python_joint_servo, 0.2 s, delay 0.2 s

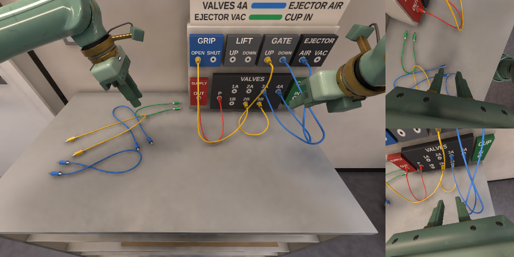R joints 108 68 -78 130 105 -100 89, 500 -267 1049, 57 5 -82, 10 -100 0, 28. L joints 109 41 -84 93 137 -103 3, 547 154 1031, 5 -30 -95, -99 -13 -1, 28. Torso joints 253. Base. Head 0 46. Camera 183 0 1289, 69 0 -72, 0 -100 0
right.servo_j([1.882, 1.179, -1.359, 2.275, 1.835, -1.750, 1.545])
right.gripper.move(0.028)
left.servo_j([1.910, 0.713, -1.461, 1.617, 2.398, -1.800, 0.052])
left.gripper.move(0.028)
torso.move(0.253)
base.move(0.000, 0.000, 0.000)
head.move(0.000, 0.803)

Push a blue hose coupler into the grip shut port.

right.servo_j([1.882, 1.178, -1.359, 2.275, 1.836, -1.750, 1.545])
left.servo_j([1.844, 0.528, -1.412, 1.368, 2.498, -2.026, -0.392])
head.move(0.000, 0.801)
